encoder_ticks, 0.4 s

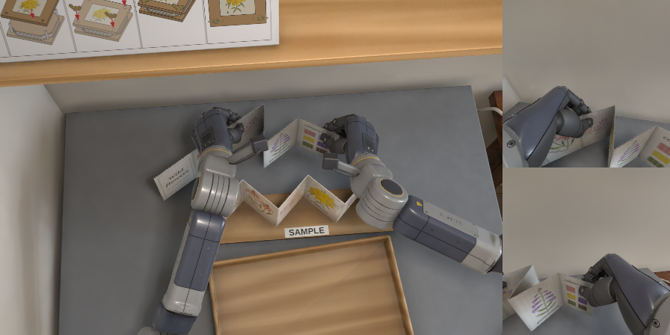R joints 39 61 -83 98 11 -67 105, 623 -114 122, 46 39 -80, 80 -56 19, 0, tips 16 40 123, 21 51 125, 4 49 124, -12 47 121, -28 49 109. L joints 14 45 -40 80 11 -59 63, 680 57 121, 35 -49 -80, -91 -37 -17, 0, tips 15 -42 123, 21 -52 126, 5 -51 125, -12 -49 121, -28 -50 110. Torso joints 528. Base. Camera 180 133 1229, 34 -7 -94, -20 -98 0
2494,2738,1098,3158,2172,1283,3240,0,16,40,123,21,51,125,4,49,124,-12,47,121,-28,49,109,2206,2556,1589,2956,2173,1380,2764,0,15,-42,123,21,-52,126,5,-51,125,-12,-49,121,-28,-50,110,528,0,0,2048

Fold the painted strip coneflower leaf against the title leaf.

2432,2758,1106,3096,2184,1307,3245,0,18,73,105,19,27,112,5,40,119,-11,45,120,-28,49,109,2190,2584,1605,2926,2214,1346,2772,0,18,-75,105,18,-26,111,5,-48,123,-11,-42,118,-28,-50,110,528,0,0,2048
